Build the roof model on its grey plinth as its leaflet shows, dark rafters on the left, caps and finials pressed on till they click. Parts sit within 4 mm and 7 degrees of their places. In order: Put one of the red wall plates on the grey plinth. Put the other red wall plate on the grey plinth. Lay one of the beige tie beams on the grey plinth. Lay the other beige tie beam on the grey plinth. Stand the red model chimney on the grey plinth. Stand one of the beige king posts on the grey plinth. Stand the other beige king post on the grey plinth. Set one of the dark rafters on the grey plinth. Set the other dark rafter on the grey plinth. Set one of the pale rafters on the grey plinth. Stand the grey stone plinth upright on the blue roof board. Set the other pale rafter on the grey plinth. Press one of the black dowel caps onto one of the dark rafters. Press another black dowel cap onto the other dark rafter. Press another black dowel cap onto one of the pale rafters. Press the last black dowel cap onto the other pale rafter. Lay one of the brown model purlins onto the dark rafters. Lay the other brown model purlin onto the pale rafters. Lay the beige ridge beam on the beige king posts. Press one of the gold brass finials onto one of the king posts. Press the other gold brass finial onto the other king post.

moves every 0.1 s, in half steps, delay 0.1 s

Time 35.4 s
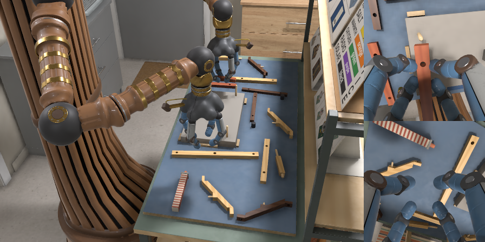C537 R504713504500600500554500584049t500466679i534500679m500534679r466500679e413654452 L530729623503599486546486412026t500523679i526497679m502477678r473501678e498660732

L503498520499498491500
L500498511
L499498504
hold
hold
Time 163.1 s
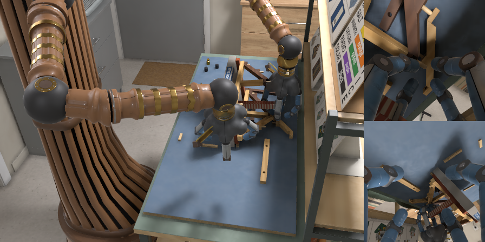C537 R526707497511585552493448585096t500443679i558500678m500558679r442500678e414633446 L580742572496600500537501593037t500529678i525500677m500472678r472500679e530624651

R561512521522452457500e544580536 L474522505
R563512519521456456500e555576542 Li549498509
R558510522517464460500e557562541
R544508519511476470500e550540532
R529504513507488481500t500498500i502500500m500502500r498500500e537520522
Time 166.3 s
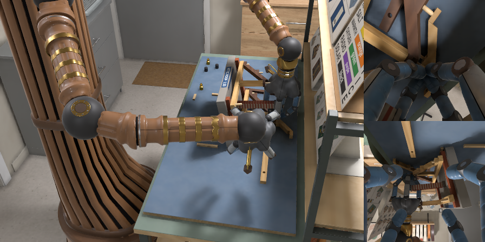C537 R544710503516567573441447562100t500440679i560500678m500560679r440500678e427651456 L579743572496600501537501593010t500515676i510500673m500486675r489500675e529626649

L504494501t500504502i514499508m500495503
L504496501i513500506
L504498500
L504498500
L504498501i503500501
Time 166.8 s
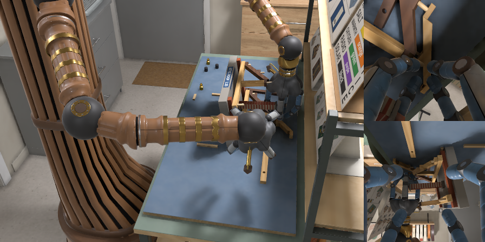C537 R544709503516567573441447562100t500440679i560500678m500560679r440500678e427651456 L582742571499600500537500593020t500520679i525500681m500480679r481500678e529625649

Li499500499
L497498501i495500497
Li494500497
Li495500498
hold
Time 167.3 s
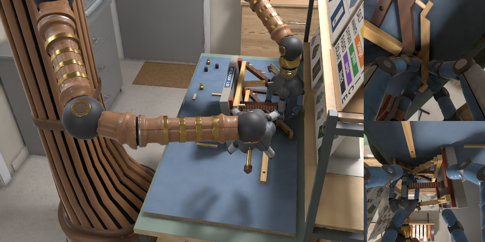C537 R544709503516567573441447562100t500440679i560500678m500560679r440500678e427651456 L583742571499600500537500593020t500520679i522500679m500480679r481500678e529625649

hold
L499498504t500496500i495500500m500504500r503500500
L501498503501498498500t500495498i493500497m500507497r506500497
L504498501501496498500t500499500i498500500m500502500r501500500
L504498501498494499500t500497499i495500498m500505498r504500498
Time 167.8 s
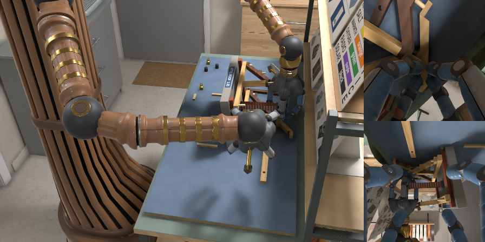C537 R544710503516567573441447562100t500440679i560500678m500560679r440500678e427651456 L583742571500600501536500593012t500516678i516500678m500484678r485500677e529625648

L504498501498494499500t500491496i486500493m500513493r513500494
L504498501t500501500i499500500m499500500r499500500
L502498501501496498500t500495497i492500495m500508495r508500496
L502498501t500503502i505500503m500496503r496499503
Lt500499500i498500500m500501500r501499500
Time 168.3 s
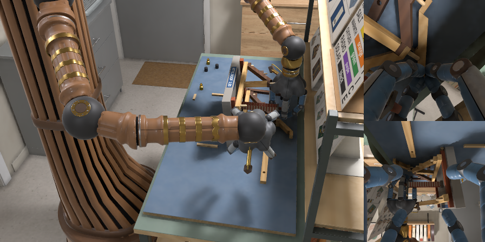C537 R544710503516567573441447562100t500440679i560500678m500560679r440500678e427651456 L585742570500600500532500595006t500514677i511500676m500488676r488501676e529626647

Lt500501501i500500501m500499501r499499501
Lt500501501i503500501m500498501r497500501
Lr497500502
hold
hold
L499496502499500502500t500495500i496500500m500504500r505500500
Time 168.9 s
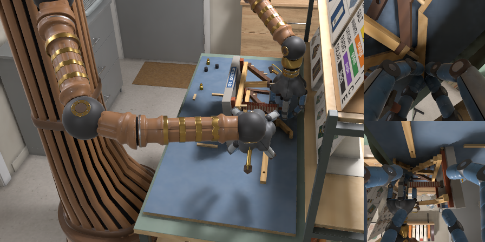C537 R544710503516567573441447562100t500440679i560500678m500560679r440500678e427651456 L585742570500600500532500595011t500516679i516500678m500485678r484500679e529626647

Lm500504501
L500496504501502503500t500495500r505500500
L500496504500502504500t500495500i495500500m500505500r506500500
L502496505500502506500t500494499i495500499m500506499r507500499
L504496506502502507500t500494499i494500499m500507499
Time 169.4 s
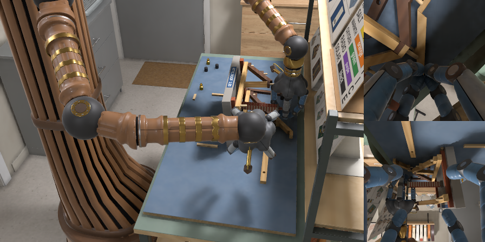C537 R544710503516567573441447562100t500440679i560500678m500560679r440500678e427651456 L586741570497600500533501594004t500511680i513500680m500488680r488500681e528628645

L505494504502502507500t500496498i495500498m500506497r507500497
L503494503502502505500t500493496i492500496m500509495r510500495
L502496505502502505500t500493496i491500496m500509495
L500496504500502504500r510500495
hold
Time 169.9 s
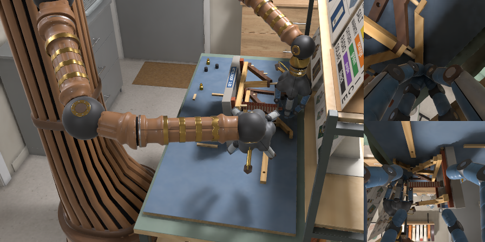C537 R544710503516567573441447562100t500440679i560500678m500560679r440500678e427651456 L587741571490600502535501594002t500510680i512500680m500489681r489500681e526631639

Li492500496
Lt500494497r509500495
hold
Lm501508495
Li493500495r509499495
hold
Li493499496m501508496
Lt500495497r508499496
L496496505
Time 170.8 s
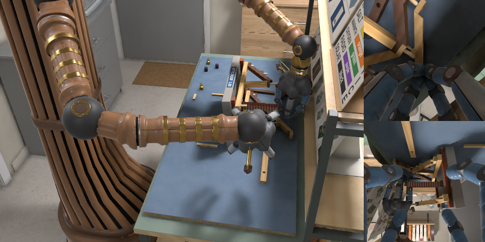C537 R544710503516567573441447562100t500440679i560500678m500560679r440500678e427651456 L587741571490599502535502594002t500510680i512499680m501488680r489499681e526631639

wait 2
Li493500496r507499496
Lt500496497m501508496
hold
L497498507m500507496
L498498512i494500497
L499496515
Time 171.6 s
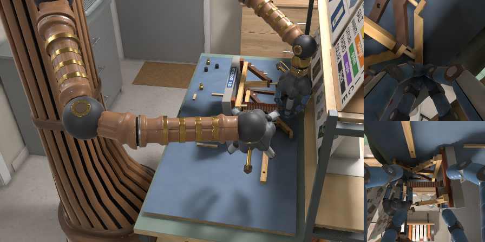C537 R544710503516567573441447562100t500440679i560500678m500560679r440500678e427651456 L587741571490599502535502594002t500510679i512499680m500489680r489499681e526631640

L499496515r507499496
L499496515m501507496
L500498517
L501498520t500496497i494501496
L501498520r506499496e500502494
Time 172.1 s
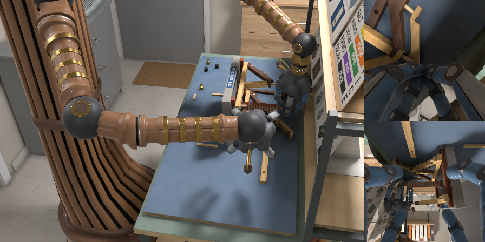C537 R544710503516567573441447562100t500440679i560500678m500560679r440500678e427651456 L588740574490599502535501594002t500510679i512500680m501488680r489499680e527630643

L501496520
L500496522500500500500m501506496
L502496524
L503496527i495500497r506499497
L503496527t500496498
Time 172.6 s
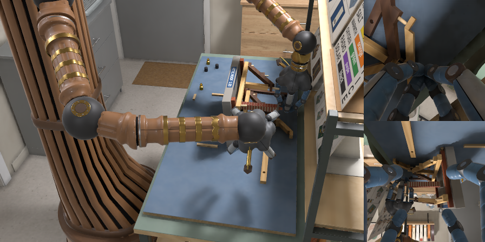C537 R544710503516567573441447562100t500440679i560500678m500560679r440500678e427651456 L589740580490599502535501594002t500510679i512500679m501489679r489499680e529628648

L501496530
L506492536
L506490541
L507488545
L507486545e505494521
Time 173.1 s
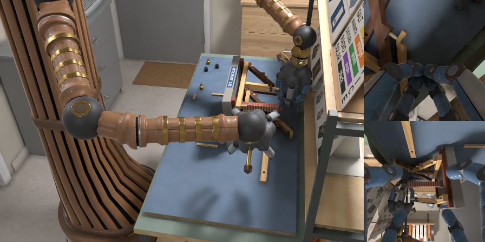C537 R544710503516567573441447562100t500440679i560500678m500560679r440500678e427651456 L591739589490599502535501594002t500510679i512500679m501489679r489499680e530627658

L508484546e504490518
L507484543e501492520
L504486540t500497498
L502490529
Li495501498m501505497r505499497
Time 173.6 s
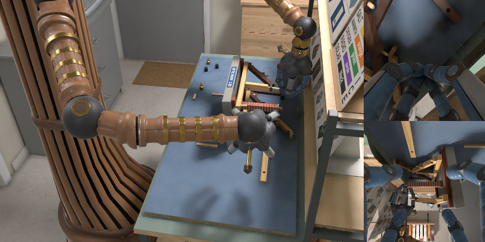C537 R544710503516567573441447562100t500440679i560500678m500560679r440500678e427651456 L594736600490599502535501594003t500511679i512500679m501489679r489499680e532623666

hold
Li495501497
L497498503t500499500i498501500m501502500r501499500
Rt500505500i496500500m500495500r504500500 L494494517
L488486538
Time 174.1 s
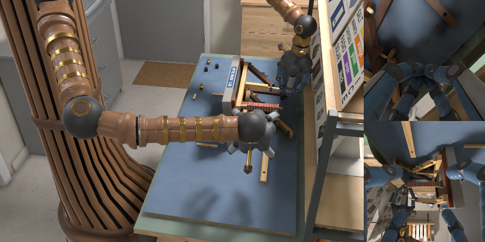C537 R544710503516567573441447562100t500440679i560500678m500560679r440500678e427651456 L594735600490599502535501594004t500511679i513500680m501488680r488499680e532622667

Rt500505500i496500500 L481478557497500503500t500502498i500501498m500500498r500499498
Rt500505500i496500500m500495500r504500500 L471474570493500508500t500499497i496501496m501504496r504499496e501482571
Rt500505500i496500500m500495500r504500500 L468478567489500511500
Rt500505500i496500500r504500500 L473482550488500515500
Rt500505500i496500500m500495500r504500500 L475486533487502518500
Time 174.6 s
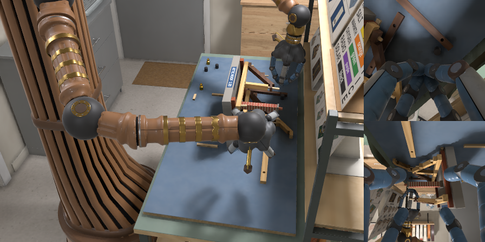C537 R544709503516567573441447562083t500449679i554500678m500552679r446500678e427652456 L588730616485599497535508593004t500512678i513501678m502489678r488499678e531617688

Rt500505500i496500500m500495500r504500500 L476490529486502520500
R495500502501500503500t500505500i496500500r504500500 L478490530484500520500
R487502506504500508500t500505500i496500500m500496500r504500500 L478492530485500518500i496500498
R480504507505500510500t500505500i496500500m500496500r504500500 L475492527485500518500
R479504509505500510500t500505500i496500500m500496500r504500500 L476492523485502518500
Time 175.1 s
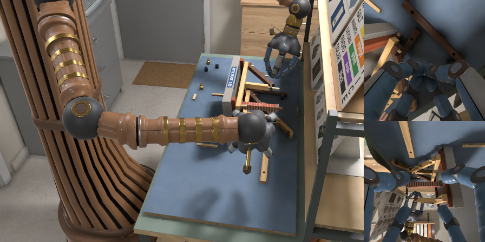C537 R542710503514566574443444561070t500457679i548500678m500546679r452500678e427652456 L581728622469594484533526591004t500512678i513501678m502489678r488499678e528623698

R481504510506502513500t500505500i496500500m500496500r504500500 L476494523485502518500m500504498e494526504
R482506513508502518500t500505500i496500500m500496500 L477494521485500518500
R482508515509500521500t500505500i496500500m500496500r504500500 L477494521485500518500
R484508515509500521500t500505500i496500500m500496500 L477496521485500518500
R483506517509500522500t500505500i496500500m500496500r504500500e534496511 L477494521485500518500
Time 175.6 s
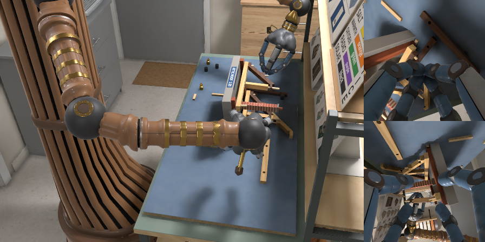C537 R537712506505562578454432557056t500465679i542500678m500540679r457500678e430653458 L575726628454584471528544585004t500512678i513501678m501489678r488499678e525630703

R484506515509500522500t500505500i496500500m500496500r504500500 L475494521485500518500r504498498
R486506514507500522500t500505500i496500500m500496500 L476492519485502518500
R485506516507498522500t500505500i496500500m500495500r504500500 L476494519485502518500
R486506514507498522500t500505500i496500500m500495500 L476494519485500516500
R486506514506500524500t500505500i496500500m500495500r504500500 L475496521485500516500
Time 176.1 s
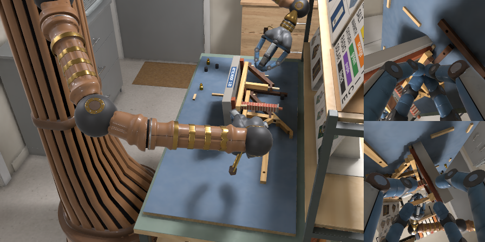C537 R533714510492556583469420551042t500473679i536500678m500534679r462500678e436653460 L569724632441571460520560578004t500512678i513501678m502489678r488499678e522637706

R485504516506500524500t500505500i496500500m500495500r504500500e539498517 L475494521485500518500
R487504517507498522500t500505500i496500500m500495500e540496517 L473494520485500518500
R488506515507498522500t500505500i496500500m500495500r504500500 L474494518483500517500
R488506515504498523500t500505500i496500500m500495500r504500500 L472496517483500517500e495526485
R487506517504496523500t500505500i496500500m500495500 L470496517485500516500
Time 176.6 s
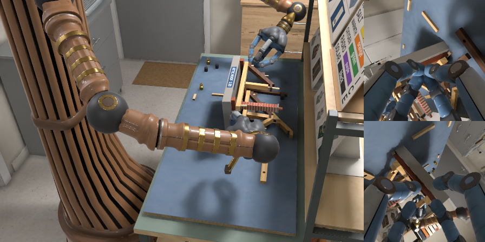C537 R530716514481548586488412546027t500480679i531500678m500527679r467500678e443654464 L562722637432554451509573568004t500512678i513501678m502489678r488499678e519645708

R487504517504496523500t500505500i496500500m500495500r504500500 L468494518485500516500
R489506519502498522500t500505500i496500501m500495500r504500501 L466494511485500516500
R490506520502498522500t500505500i496500501m500495500 L465492502485500516500
R488506521502496524500t500505500i495500500m500495500r505500500 L462492492485500516500
R490506522502496524500t500505500i494500500m500494500r506500500 L463494490485500516500
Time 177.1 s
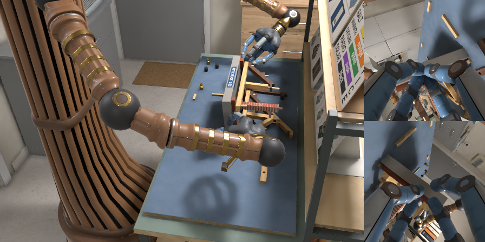C537 R527717518469539587506410543013t500488679i525500680m500520679r473500679e450655469 L553720639426537444497582557004t500512678i513501678m502489678r488499678e515652710

R492504522502496522500t500505500i494500500m500494500r506500500e548500533 L468496488488500510500
R493504525502494522500i494500500m500494500r506500500 L480496484493500506500
R494502528500494522500i493500499m500494499r506500499 L488496481e508500479
R495504530500494523500i493500499m500494499r506500499 L493498480
R498502533502496518500i494500500m500494500r506500500 L493498485
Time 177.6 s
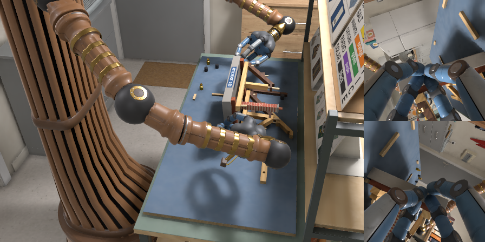C537 R525719525458530585524413543000t500494679i517500679m500512679r481500679e460656477 L548719634423527442491585551004t500512678i513501678m502489678r488499678e513655710

R501502543501498509500i494500499m500494499r505500500 Li495500498
R501500537i493500499m500495499r505500500
R499498519i491500498r507500499
Rt500502499r507501499
Rr508501499
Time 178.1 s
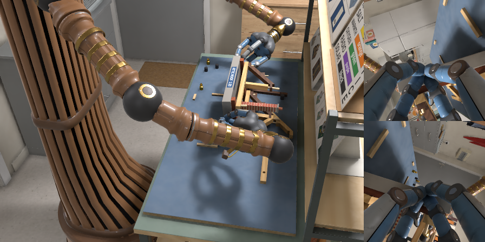C537 R526719532454527585529414543000t500492680i514500681m500509680r485499680e461658480 L548719633423527442491585551004t500512678i512501679m501489678r488499678e513655710

Rt500503498m500495497r505501497
Rt500505497i489501495m500492496r508501495
hold
R496498499i489501494m500492496r509501495 L499498497
Rt500505497i490501494r508501496
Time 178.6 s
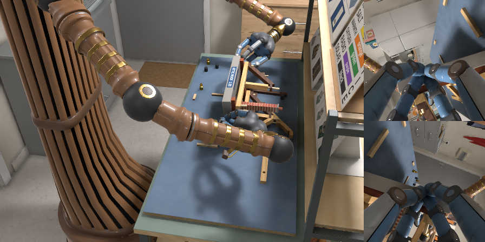C537 R526719532454527585529414543000t500492680i513499682m500509680r486499681e461658480 L548719633423527442491585551004t500512678i512501679m501489678r488499678e513655710

L496498499
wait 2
Ri491502495 Lr503499499
Rt500504497
hold
Rr507501496
hold
Rr507502496
Ri492502495
Rm499493496
hold
Ri492502496
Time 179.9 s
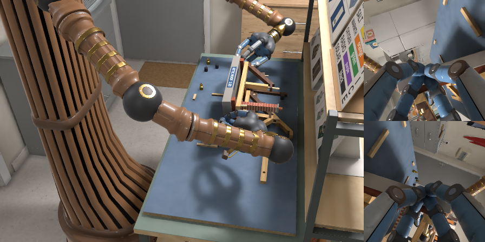C537 R526719532454527585529414543000t500492679i514500681m500508680r486500680e461658480 L548719632423527442491585551004t500512678i512501679m501489678r488499679e513655709

Rr507502496
hold
hold
Ri492502496m500493496
Rt500503497
Rr506502496
Rt500503498r506502497
hold
hold
hold
hold
Rm499494497
Ri493503496
hold
hold
hold
hold
hold
hold
Rt500503498
Lr504498498
hold
Rm499494496
hold
Ri493502497
hold
hold
hold
Rr506501497 Lr503499498
hold
hold
hold
hold
hold
hold
Ri494502496
hold
Rm500494497
hold
hold
hold
hold
Rr505501497
hold
hold
hold
hold
hold
hold
hold
Rm499494497
hold
hold
hold
hold
hold
hold
Ri494502497
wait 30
Li496500498
hold
hold
hold
hold
hold
hold
hold
hold
hold
hold
hold
hold
hold
hold
hold
hold
Rm500495497
hold
hold
hold
hold
hold
hold
hold
hold
hold
hold
hold
hold
hold
hold
hold
hold
hold
hold
hold
hold
hold
hold
hold
hold
hold
Lr504498498
hold
hold
hold
hold
Rm499495497
hold
hold
hold
hold
hold
hold
hold
hold
Lr503499498
hold
hold
hold
hold
hold
hold
hold
hold
hold
hold
hold
hold
hold
hold
hold
hold
hold
hold
hold
hold
hold
hold
hold
hold
hold
hold
Lr504498499
hold
hold
hold
hold
hold
hold
Lr503499498
hold
hold
Ri494501497
Rt500502498
hold
hold
hold
hold
Rt500499501i498502500m499499500r502501500
hold
Li495501498
Ri497501499r504501499
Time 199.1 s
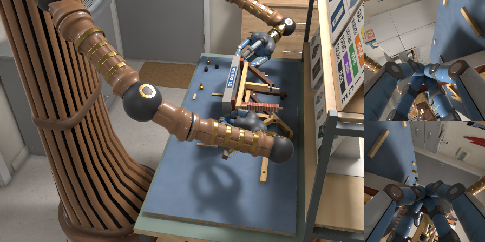C537 R526719532454527585529414543000t500490679i514501681m499510680r485500681e461658480 L548719632423527442491585551005t500513678i512502679m502489678r489499679e513655709

Rr505501499
Ri496501499
Rt500498499i499501498m499498498r502501498
Rt500500498i495501496m499494496r505501496
hold
Rt500509493i482502488m499482488r518501488 Lt500499499
Rt500509494i484502490m500483489r517501489
Rt500502499i494502496m500493496r507502496
Rt500499501i498501499m500497498r503501498 Li496500498
hold
Rm500497498
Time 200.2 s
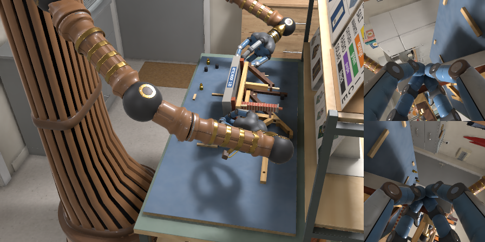C537 R526719532454527585529414543000t500490677i514501679m499509678r486500679e461658480 L548719632423527442491585551005t500513678i512502679m502489678r489499679e513655709

Ri497501498r504501498
hold
hold
hold
hold
hold
hold
hold
Rm501497498
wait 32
Rr505502497
hold
Li496499498
Rr505501498
hold
hold
hold
hold
R494498504t500499500i498501499m500498499r503501498 L494498500t500499499i497500498m500503498r502498498
R492496510t500496501i502501500m500502500r500501499 L490498498t500503500i501500499m500499500r498498500
R493496512t500492501i506501501m500508501r496501500 L489500494t500506501i505500500m500495501r494498501
R498496512t500492501i507501500m500509500r495501500 L493498489t500507501i506500500m500493501r493499501
R500498513t500495501i504500501 L494498487t500504501i504499501m499495501
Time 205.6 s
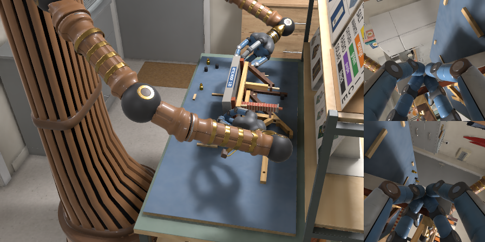C537 R525719534454527585529414543009t500484678i517502679m499513678r484500679e460659479 L547719631423527442491585551012t500517678i514502678m502486679r485497679e513656710

R501500513t500499500i501499500r498500500 L495498490t500501500m499498500r498501500
R500500511t500501501i499499500m500501501e514496509 L495498492t500498500
R499498508i498499499r501500500 L496498494i499499500r501501500
R498496506m500499500 L496498494t500498500m500501500r501501500
R497496507t500501500i498499500m500498500r502500500 L494498493r501501500
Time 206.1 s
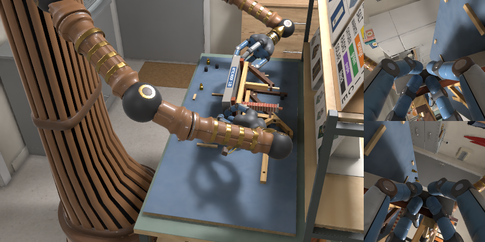C537 R526719536454527585529414543016t500482679i519501679m500518679r482500679e461658479 L546719629423527442491585551016t500518678i517501679m501483679r483498679e513656709

R496498509t500501500 L492498493t500499500r501501500
R496498511i498499500m499499501r502501501 L492498493m498500500
R496498511t500501500r501502501 L491498490i499500500m497500500r499500501
R497500514r500503501 L491500490t500499501m496499501
Rt500501500i499500500m495501501r499504501 Lm494498502
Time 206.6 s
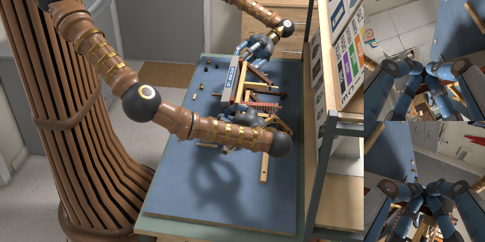C537 R526719537455527585529414543011t500483679i517500679m504514678r487497678e461659479 L546719628424527442492585551011t500517678i517500679m504486677r487502677e513656710

Rm494502502r497505502 Lt500499500r496498503
Rr496506502 L494500493m492497502r495498503
Rm492503502r496507502 Lm492496502r494497504
Rr495507503 Lm491496502r493497504
Rm491504502r495508503 Lm490495502r493496504
Rm490504502r494509503 Lm489495502r492496504
R493498512499500497500m489505502 L490500492499502497500m489495502r491496504
R491498514m488505502r493509503 L486500491500502496500m488494503
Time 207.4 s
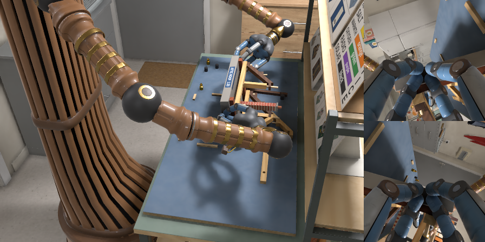C537 R526719537455527585529414543011t500484679i516500679m504514679r487497678e460659479 L546719628424527442492586551010t500516679i516500679m503486678r487501678e513656710

R488498515498500495500r493510502 L482498491498500493500r490496504e502494505
R485498518499500491500m488505502r493510502 L479500492498500493500m488494503r490495504
R481500516498500489500m487506502r493511502 L477500493497500490500m488493503
R478500518499498487500 L472502494496500488500m488492503r490494504
R478502519497498486500m487506502r494512503 L471502493497500486500
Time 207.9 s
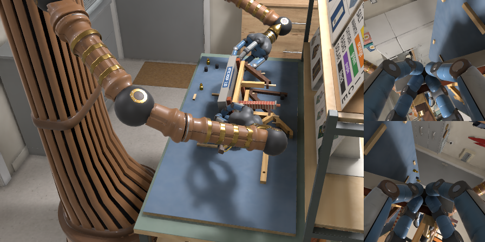C537 R523719538457532584523413544011t500484679i516500679m501515678r484498678e453659474 L543719629426532441499587549010t500516679i516500679m501486678r486502678e510655718

R477502521497500484500m488506502e475500482 L471502493497500484500m488492503
R475502521496500483500m487506502r494512503 L469504493496500483500m487492503r490494505
R473502520496500482500m487507502r493513503 L466504494496502483500m487491503
R473504520496500482500 L466506494496502483500r489493505
R473504520498500482500m486507503 L467506492496500482500e481500529
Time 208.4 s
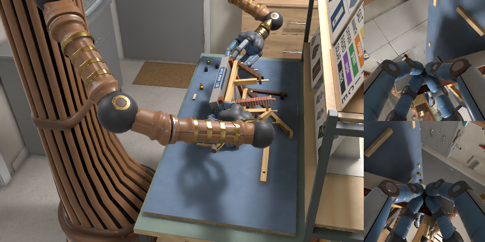C537 R517720539463542583509413548011t500484679i516500679m501515678r485498678e442659466 L537720630431542440512587547011t500516679i516500679m500486678r485501678e503655729

R473506520498498482500r493513503 L467508492496500483500m488491504e481498527
R473506520498498482500 L467508492496500483500r489493505
R475506521496500482500m486507503 L469508493496500483500m487490504
R477506521496500482500r493513503e467506490 L469508493496500483500
R477508521498498482500e471504491 L469510493496502482500r489493505
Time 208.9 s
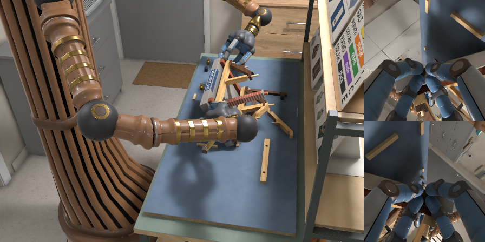C537 R510722540471551581494414552011t500484679i516500679m501515678r484499679e430660461 L530722632439550438527586544011t500516679i516500679m500485678r485500678e495655739

R477508521498498482500m486508503r493514503 L469510491494502481500
R477510521498500482500 L471510491494500483500
R477510521498500482500 L471512491496500483500m487489504r488493505
R479510522498500482500r493514502 L472512489495500485500
R482508521499500485500 L476510489496500488500
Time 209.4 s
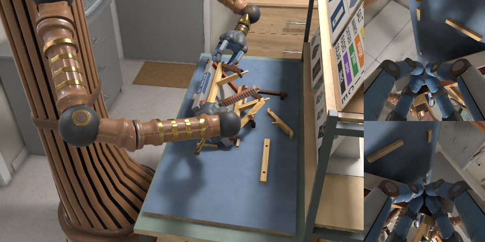C537 R504726541480558579480418554012t500484679i516500679m500515679r485499679e419662459 L524726633448558437541581541011t500516679i516500679m500485678r485500679e486657746

R487506518498500489500m485508503 L481506489496500488500
R489504519499498491500 L483506487497500490500r488493505e492502504
R491502518501498492500r493515503 L485504488498500495500e497500501
R494502517500500494500m486509503 L488502487497500497500m487488505
hold
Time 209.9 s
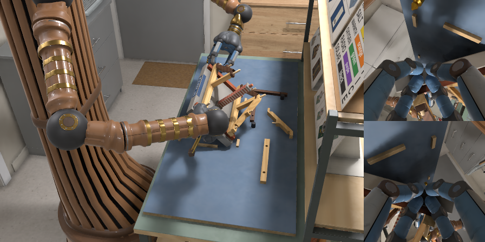C537 R501728542485561578473422556012t500484679i516500679m500515679r484499679e413664459 L522728634454561435548578539011t500516679i516500679m500485678r485500679e481657749

Rm486509503 L492500486
Rr493515502 Lr487492506
R500496517
R500496517503498499500 L492498486m487487505
R497498518501498496500 L490500486499500497500
R493502519500500494500 L486502486498502493500
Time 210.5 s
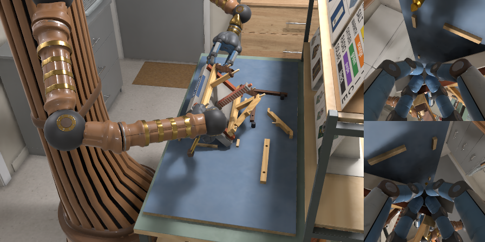C537 R501728542486561578472422556012t500484679i516500679m500515679r484500679e412664458 L521728634454561435549578539012t500516679i516500679m500485679r485500679e481657750

R489504519500500489500r492515502e489504500 L483506489497502490500
R485508518499500487500 L478510490496500488500r487493505
R482512519499500485500 L476514491495500485500
R482512519498500482500m486509503 L476514491496500483500
R482512519498498482500 L476514491496500483500
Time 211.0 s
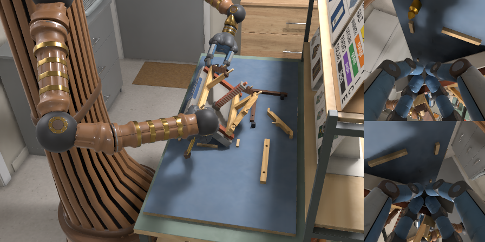C537 R498731543493564576464427558012t500484679i516500679m500516679r484501679e404665458 L518731635461564434558573537012t500516679i516500679m499484679r484499679e473659754

R482514519498498482500 L478516492494500483500
R484514520499500480500 L478516490494500483500m489487504r488494504e472514507
R486514520497500480500 L480516490494500483500e476510506
R491514518498500482500m487509504 L485516488496500483500m489488504e478514502
R496514518497500484500r493513503 L490516488496500483500e478516500
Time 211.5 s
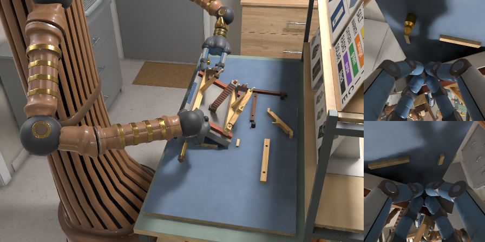C537 R494736544504568573452437561012t500484679i516500679m499516679r484501678e393669460 L514736636472567431569563534013t500516679i516500679m499484679r484499679e464662757

R500514517497500484500 L494514487495500485500
R504514517499500485500m487509503 L499514487495500485500m489488504r488495505
R507514515499500485500r491509504 L501514485495500485500m489489504
R505514515499500487500r491508504 L501514485496498488500r488496505
R505512515499500487500m486508502r491507504 L501512485496498488500
